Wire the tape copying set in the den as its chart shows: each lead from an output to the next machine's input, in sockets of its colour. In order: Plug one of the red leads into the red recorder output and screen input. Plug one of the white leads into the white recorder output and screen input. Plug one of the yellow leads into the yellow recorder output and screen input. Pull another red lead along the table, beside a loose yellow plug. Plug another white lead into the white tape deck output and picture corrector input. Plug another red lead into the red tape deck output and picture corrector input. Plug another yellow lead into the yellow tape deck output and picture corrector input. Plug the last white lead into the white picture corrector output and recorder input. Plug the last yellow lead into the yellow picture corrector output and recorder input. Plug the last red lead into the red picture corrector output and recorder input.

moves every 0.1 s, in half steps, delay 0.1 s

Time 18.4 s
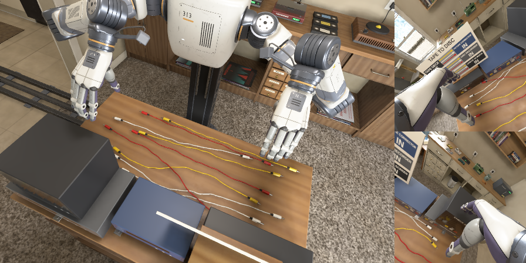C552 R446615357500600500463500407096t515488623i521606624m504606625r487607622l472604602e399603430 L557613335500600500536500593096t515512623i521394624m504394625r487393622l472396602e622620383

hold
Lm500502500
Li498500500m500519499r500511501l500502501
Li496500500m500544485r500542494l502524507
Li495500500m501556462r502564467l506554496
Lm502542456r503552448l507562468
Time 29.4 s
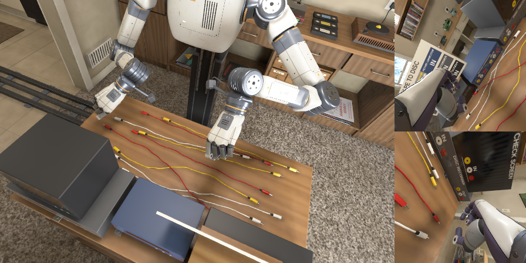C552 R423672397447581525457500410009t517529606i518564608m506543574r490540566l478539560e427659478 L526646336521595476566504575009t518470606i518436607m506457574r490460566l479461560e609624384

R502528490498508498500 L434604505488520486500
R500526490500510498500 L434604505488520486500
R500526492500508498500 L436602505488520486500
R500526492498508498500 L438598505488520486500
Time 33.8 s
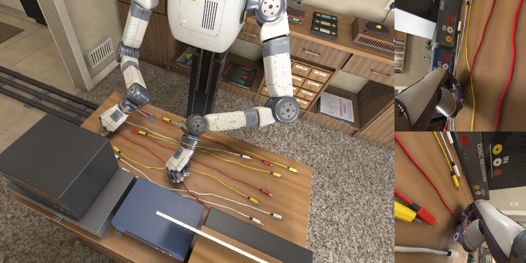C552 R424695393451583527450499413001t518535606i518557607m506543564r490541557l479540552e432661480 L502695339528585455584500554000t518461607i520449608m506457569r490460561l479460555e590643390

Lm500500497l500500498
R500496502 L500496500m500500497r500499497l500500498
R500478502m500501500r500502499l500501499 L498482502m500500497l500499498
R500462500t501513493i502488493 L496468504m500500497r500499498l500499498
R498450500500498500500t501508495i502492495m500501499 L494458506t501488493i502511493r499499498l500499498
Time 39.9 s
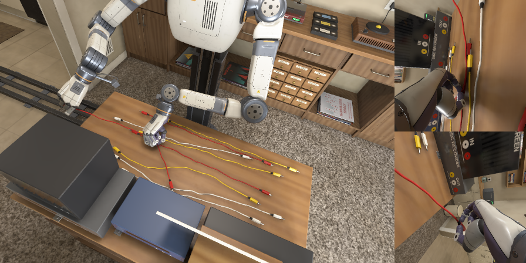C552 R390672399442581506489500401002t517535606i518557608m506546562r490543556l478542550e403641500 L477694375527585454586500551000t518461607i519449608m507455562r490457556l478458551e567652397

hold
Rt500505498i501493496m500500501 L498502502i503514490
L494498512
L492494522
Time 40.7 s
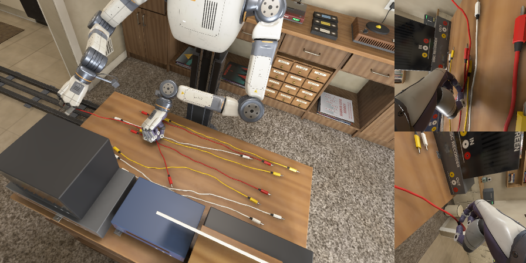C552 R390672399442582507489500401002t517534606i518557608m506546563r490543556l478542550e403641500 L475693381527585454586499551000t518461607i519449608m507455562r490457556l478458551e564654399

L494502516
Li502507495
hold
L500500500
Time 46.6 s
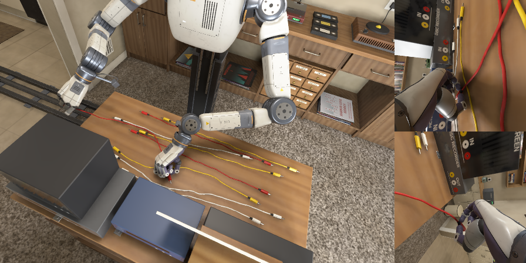C552 R390672399442581506489500401002t517534606i518557608m506546563r490543556l478542550e403641500 L491695342519583448594500534001t518465606i520443607m507456570r490460562l479461556e586641387

Lt501490495i501509495m500500497r500500497l500500498
Lt501489494i502511494m500500497r500500497l500500498
R500500498502498500500 L498498502t501487493i502513493m500500497l500500498
R502504494502492500500 L496484510t501485492i501514491m500500497r500499498l500499498e500492492
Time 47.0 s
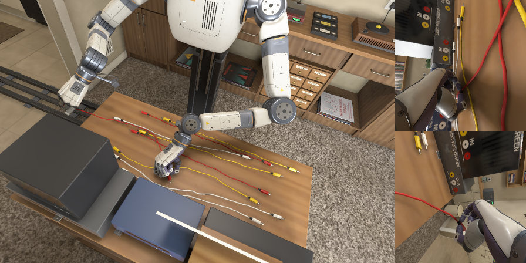C552 R390672399442581506489500401002t517534606i518557608m506546563r490543556l478542550e403641500 L491694342519583447594500534000t518465606i522443608m507456566r491460559l479460553e586641387

R500506490502484500500 L492464520
R492496492502480498500 L486432526t502490495i501511493m500499498r499499498l500499499
R480480498500480498500 L483414530t502494497i501507496m500499498l500499499
R464458507500488496500t501506498i502492495 L479394528502502500500r499499499
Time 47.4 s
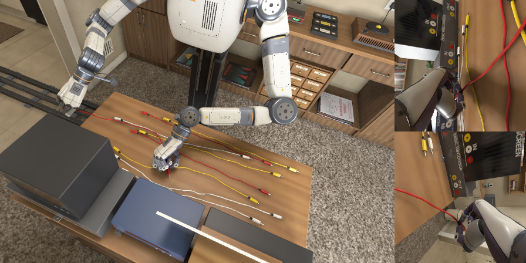C552 R389672397442582501501502400002t517534606i518557608m506546563r490543556l478542550e399637501 L489684347519583448594500534001t517465606i518443608m507455563r490459557l479459551e585639384

R452442515500494494500i502493495 L474386522504502500500t502492496i502508495r500498499l500499499
R438432519498500494500t500506498 L470382521504504500500t501490495i501509494e467464463
R430436523498498494500 L462388523504504502500t501489494i501511493e455462463
R416456526498492494500 L439412531504508500500t501490495i502510495
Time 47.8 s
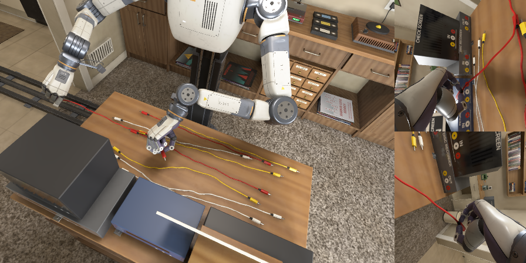C552 R378660400445584499503501400002t517534607i520556607m506546563r490543556l478542550e392624506 L483662351517584449595500532001t518466606i518443608m507455562r490457556l478458551e580633378

R405478528500486496500 L415438538502512500500t501491495i502508495
R397502528500480498500t501507497 L395468542500516500500t500493497i501506497
R396514526500476500500t501509496i501492494 L387484544500518500500i501506496
R400520524500474500500t501510495i501490493 L387492544500518500500
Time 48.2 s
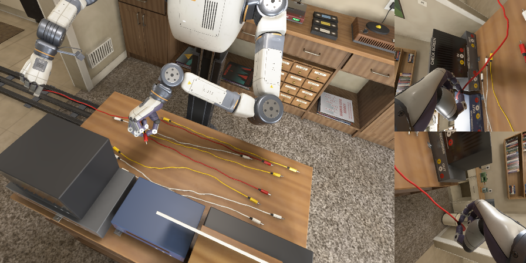C552 R359659405447585493516501401002t518534607i520556607m506546563r490543556l478542550e386607514 L465653359512585448597500522001t518466606i518443608m507455562r490457556l478458551e562631376

R406522522500472500500t501512494i501489493 L389494544500518500500
R430528513500470500500t501513493i502488492 L399502538500520500500t501492496i501508496
R464534499500466502500t501515492i502487491 L411510532500524498500t501490495i502509494e432486509
R516544480502462502500 L432518521500524496500t501489494i502511493e454486505
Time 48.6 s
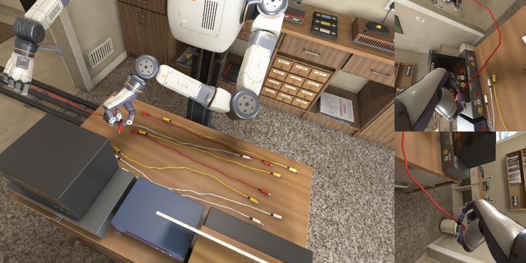C552 R345664408449585483535502406001t517535606i521556607m506546563r490543556l478542550e384601512 L444653366506585447600499509001t518465606i518443608m507455562r490457556l478458551e544629378

R555550465504458502500t502513494i500487492 L452520513500522496500t502487493i503512492
R579552456504456504500t502512495i500488493 L466524509500522496500t502486492i503513491
R585552454504456504500t502510495i500489493m500500499 L470526505500522498500t502485491i503514491
R587550454504456504500t502511494 L470526503500522496500t501489494i502510494
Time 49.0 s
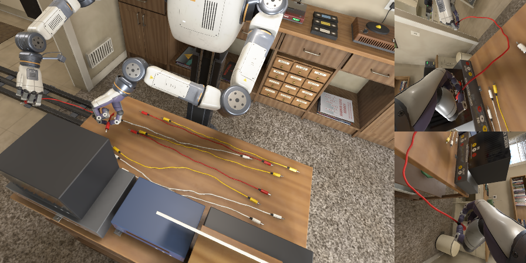C552 R358674400454584471559505420000t517536606i524556608m506546563r490543556l478542550e386613507 L436658368501584446600495495001t519466606i519443608m507455562r490457556l478458551e539628379

R589548452504458502500t502512494i497488491 L470524503500522496500t500494497i501506497
R595542450504458502500t504513493i495488491 L470522501500524496500
R603532446504460502500t505511495i496489492 L472522499500526496500
R605522446502462504500t505507497i499491493 L474520496500526496500
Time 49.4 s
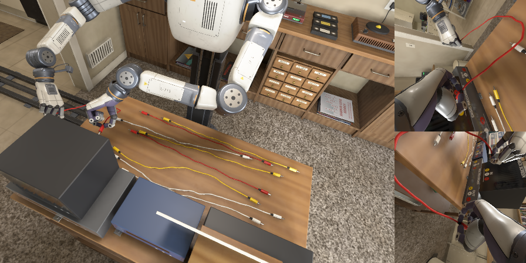C552 R374681391461584463577508437000t516536606i521556608m506546562r490543556l478542550e389622501 L430662368496584447598493481001t518466606i518443608m507455562r490457556l478458551e537627379

R605518444502464504500t503505498i500493495 L476520496500524498500t500492496i501508496
R595518448502466502500t501506498i501493495 L478520494500520498500t501490495i502509494e488484496
R577518451502472502500 L480520490500518498500t501489494i502511493e488476492
R545522457502482500500t501506498i501493496 L484522480500512498500t500493497i501507496e486472490
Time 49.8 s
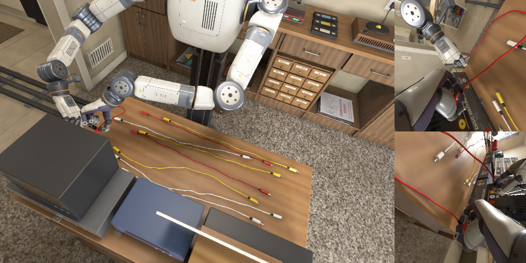C552 R393685381469584456590511457000t519535606i519556608m506546562r490543556l478542550e392630491 L426666368490584447594490467001t518466606i518443608m507455562r490457556l478458551e534624379

R517524464500490500500m500500501 L486524476500508500500t500494497e488476492
R502518478 L492518482e492482494
L496508492
hold
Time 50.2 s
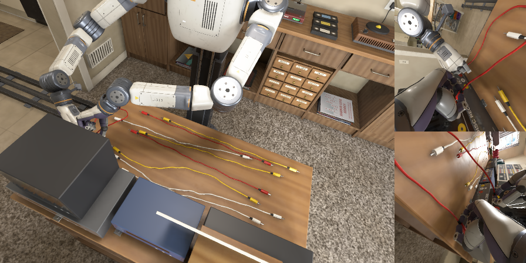C552 R397689374472584454592511463000t519535606i519556608m506546563r490543556l478542550e396634483 L423670364488584448592490462001t518466606i518443608m507455562r490457556l478458551e531619377

hold
R500500500
hold
hold
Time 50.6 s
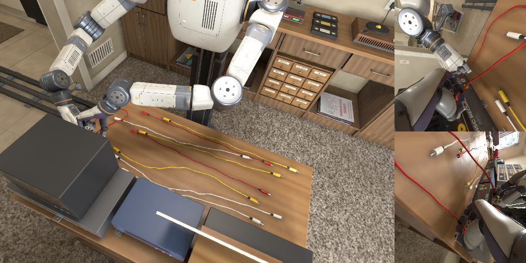C552 R397689374471584454592511463000t519535606i519556608m506546563r490543556l478542550e396634483 L423670364488584448592490462001t518466606i518443608m507455562r490457556l478458551e532619377

hold
hold
Le498522512
Le498542524
Le497556536
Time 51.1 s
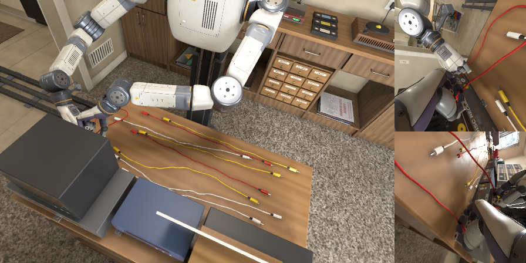C552 R397689374471584454592511463000t519535606i519556608m506546563r490543556l478542550e396634483 L423670364488584448592490462001t518466606i518443608m507455562r490457556l478458551e532620378

Le493556542
Le491552546
Le489548548
Rt500506498i501493495 Le489536538
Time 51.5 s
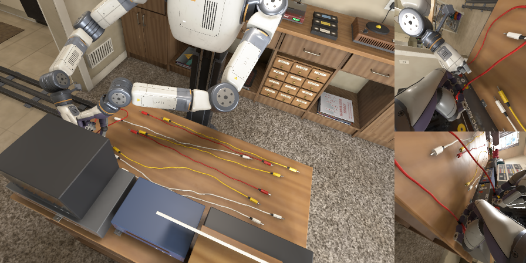C552 R397689374471584454592511463000t519535606i519556608m506546563r490543556l478542550e395634483 L423670364488585448592490462001t518466606i518443608m507455562r490457556l478458551e531631386

Lt500493496
Lt500493497
hold
hold
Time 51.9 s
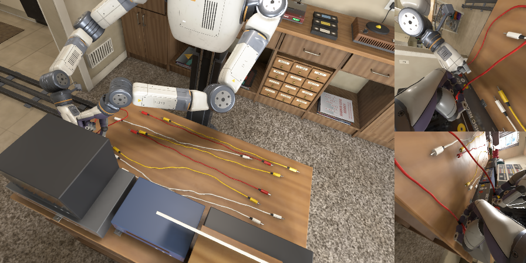C552 R397689374471584454592511463001t518535607i519556608m506546563r490543556l478542550e396634483 L423670364488584448592490462001t518466606i518443608m507455562r490457556l478458551e530636390

R496498492 L496500492
R492498486 L492500484e492484490
R490498480 L490500480e490478486
R492500482 L492500482e492478484
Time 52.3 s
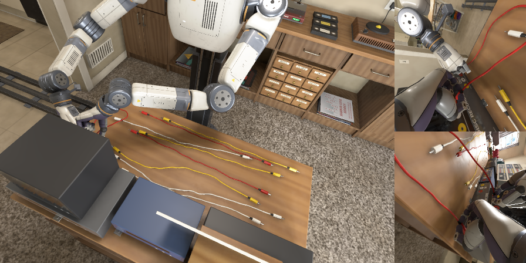C552 R397688373471584454592511463001t518535607i519556608m506546563r490543556l478542550e396634481 L422670363488584448592490462001t518466606i518443608m507455562r490457556l478458551e529634390

R494500486 L494500486e494480486
R496498490 L496500488e496482486
R498498494 L498500494500500500500
hold
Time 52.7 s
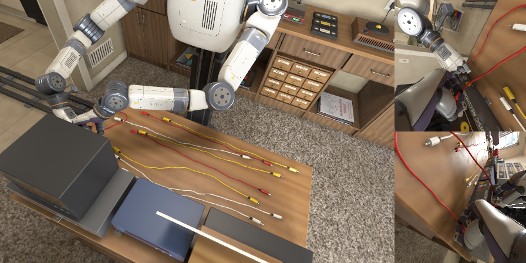C552 R395688370472584454592511463001t518535607i519556608m506546563r490543556l478542550e396635478 L421670360488584448592490462001t518466606i518443608m507455562r490457556l478458551e528630387

hold
hold
R498500498 L498500496
R496500496 L498500494e498488492
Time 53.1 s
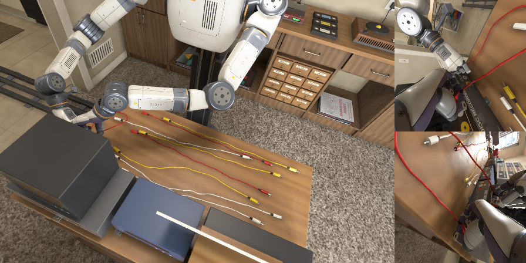C552 R395688370471584454592511463001t518535607i519556608m506546563r490543556l478542550e396635478 L421670359488584448592490462001t517466606i518443608m507455562r490457556l478458551e528630387

hold
R498500496 Lt501493496
Lt501491496i502509495
Rt499506498 Lt501489495i502510494
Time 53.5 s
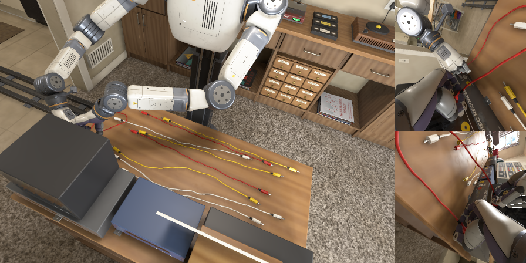C552 R395688370471584454592511463000t519535607i519556608m506546563r490543556l478542550e396635477 L421670359488584448592490462001t518466606i518443608m507455562r490457556l478458551e528628386

Rt499507497i502491494 Lt501488494i502512493
Rt499510495i502489492 L498500496t501486492i503514491
R498500496t500511495i503488492 L498500496t501487493i501513492e498490492
R496502494t500512494i501487491 L496500496t501486492i498512492e498490492
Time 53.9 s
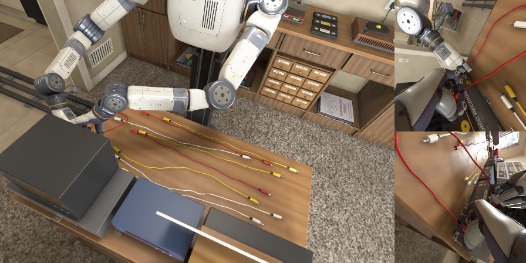C552 R395688369471584454592511463000t518536606i523556607m506546563r490543556l478542550e396635477 L421670359488584448592490462001t518465606i522444608m507455562r490457556l478458551e528628386

Rt501513494i499486490 Lt502485491i501513491e498492494
Lt502484491
R500500498
hold
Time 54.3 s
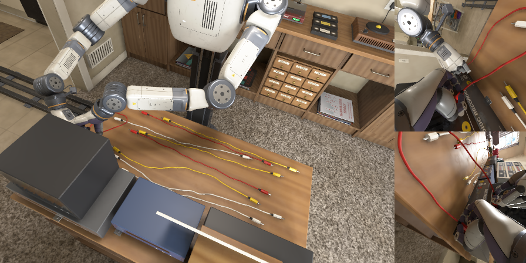C552 R394688369471584454592511463000t517537605i519556608m506546563r490543556l478542550e397635477 L420670358488584448592490462001t518466607i519444608m507455562r490457556l478458551e528627385

hold
R498500494 L498500492
R496500490 L496500488e496486492
R496500490
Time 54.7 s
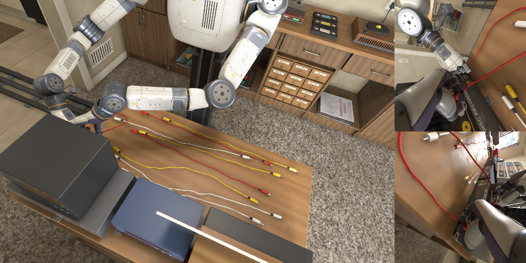C552 R394688369471584454592511463000t517537605i519556608m506546563r490543556l478542550e397635477 L420670358488584448592490462001t518466607i519444608m507455562r490457556l478458551e528627385

L498502490
hold
R500502496
hold
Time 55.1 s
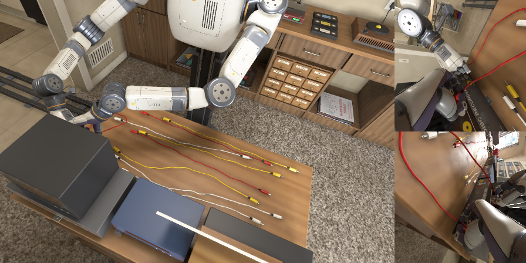C552 R394688368471584453592511463000t518537605i519556608m506546563r490543556l478542550e397635476 L420670358488584448592490462001t519466607i519444607m507455562r490457556l478458551e527625384

R498502496
R498502494
R498502494
R498502494t501511495i503485488
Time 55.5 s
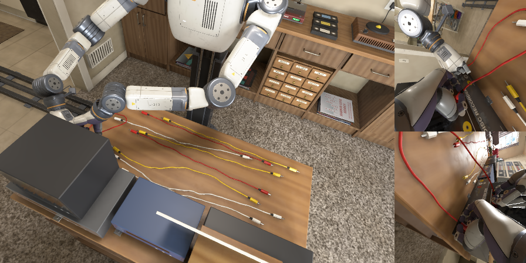C552 R394688368471584453592511463000t517537605i519556607m506546563r490543556l478542550e397635475 L420670358488584448592490462001t519466607i519444607m507455562r490457556l478458551e527625384

R498502496
hold
hold
R500502500
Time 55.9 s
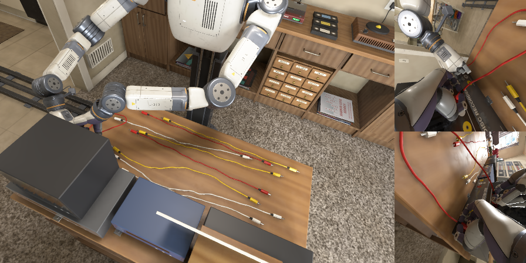C552 R394688367471584453592511463000t518537605i520555607m506546563r490543556l478542550e397635475 L420670358488584448592490462001t519466607i519444607m507455562r490457556l478458551e527625384

R502502504
hold
hold
Rt501507498i501489492
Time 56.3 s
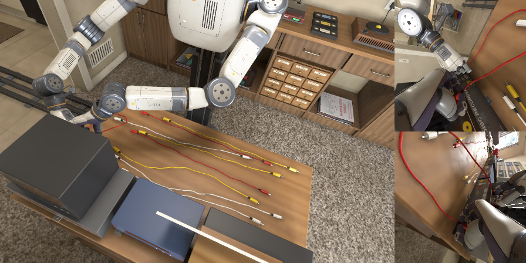C552 R394688368471584453592511463000t517537605i520555607m506546563r490543556l478542550e397635476 L420670358488584448592490462001t519466607i519444607m507455562r490457556l478458551e527625384

Rt501503500i500493495m500500499
Ri500493495
Rt502504499 Lt500484490i502512493
hold
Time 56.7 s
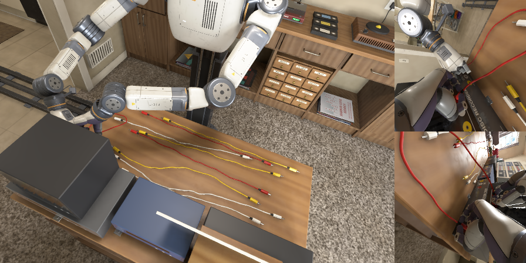C552 R394688368471584453592511463000t517535607i519555607m506546562r490543556l478542550e397635476 L420670358488584448592490462001t519466607i519444607m507455562r490457556l478458551e527625384

R502502504
R506502516
R510502526
R513500528
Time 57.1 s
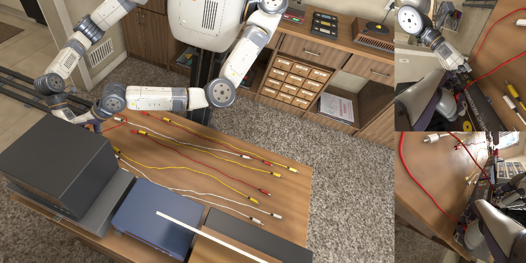C552 R395688370471584454592511463000t517535607i519555607m506545562r490543556l478542550e396635477 L420669358488584448592490462001t519466607i520444608m507455562r490457556l478458551e527625384

R508500522
R504502510
hold
hold
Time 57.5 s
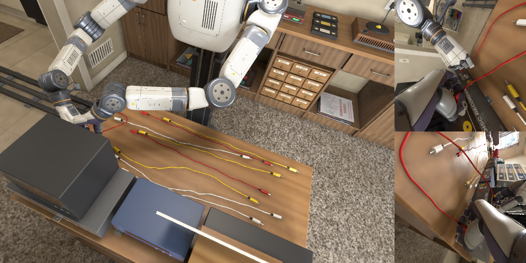C552 R396688374471584454592511463000t517535607i519555607m506545562r490543556l478542550e396634482 L420669358488584448592490462001t519466606i520444608m507455562r490457556l478458550e527625384

Rt502506497i501494496m500500501
hold
hold
R498502498
hold
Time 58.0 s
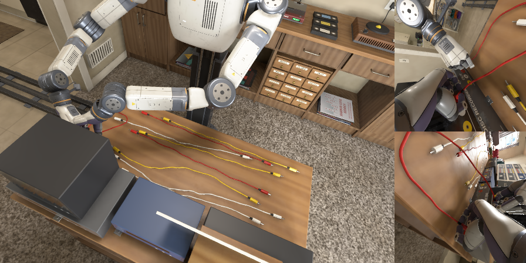C552 R396688374471584454592511463000t517535606i519555607m506545563r490543556l478542550e396634482 L420669358488584448592490462001t519466606i520444608m507455562r490457556l478458550e527625384

R498502498
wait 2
L500502498t500492495i500507496
L502502500t501500500i500501500e504492492
L502502502t500502500i500498500e506488488
L504502504t500503500i500497500e506486488
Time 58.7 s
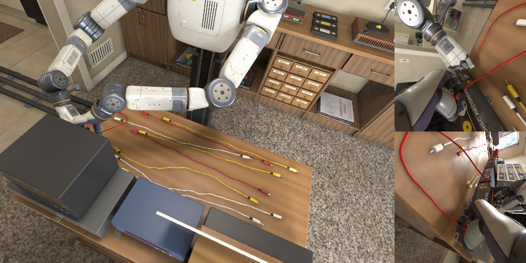C552 R396689374471584454592511463000t517535606i519555607m506545563r490543556l478542550e396634482 L420669358488584447592490462002t519466606i520443608m507455562r490457556l478458551e528624383

R500500500 L504502510i500497500e506490490
L506502514e508492490
L504504518t500499500i500498500m500501502r500501502l500501501e506494492
L502504516t499499500i499498500m500501506r500501504l500502504e504494494
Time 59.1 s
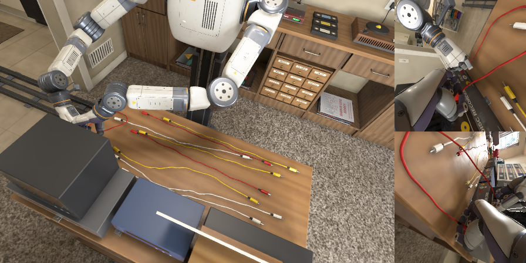C552 R396689374471584454592511463000t517535606i519555607m506545563r490543556l478542550e396634482 L421670360488584448592490462006t519469606i520440608m507455563r490457556l478458551e529623381

Ll501503504e502496496
Lt499499500i498499500m500500506r500501506l501502505
Li499500500m500500506
L500500500m500500505r500500504
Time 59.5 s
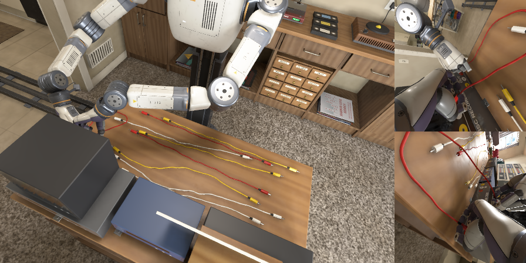C552 R396689374471584454592511463000t517535606i519555607m506545563r490543556l478542550e396634482 L421670361488584448592490462005t518467607i518439608m507456570r490459562l479461556e529622380

Ri501495497 Lm499500504r500500502l500500502
Lt500495500i501505500r500501503l500500503
Li500505500
Lt500496500i500505500
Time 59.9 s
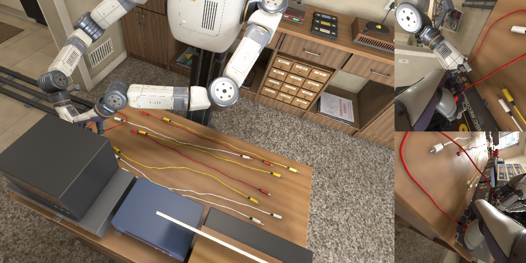C552 R396689374471584454592511463000t517535606i519555607m506545563r490543556l478542550e396634482 L421670361488584448592490462000t518464607i519442608m506457574r490460566l479461559e529622380

Lt500503500i500505500
Li501505500
Li501505500
Li501505499
